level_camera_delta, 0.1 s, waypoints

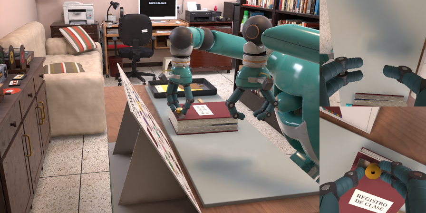R 67 392 1064, 0 100 1, -61 -1 79, 25, tips 0 -22 145, 12 19 146, -12 21 147. L 242 341 841, 1 100 -1, -98 1 -18, 30, tips 0 24 129, 12 -23 131, -12 -23 130. Base. Camera 488, 0 34 94, 100 0 0

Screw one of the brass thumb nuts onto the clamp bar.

R501500501500421500503t500499500i500502500m500501500 L500500501500500501501t500501500i500499500m500501500 B500500500
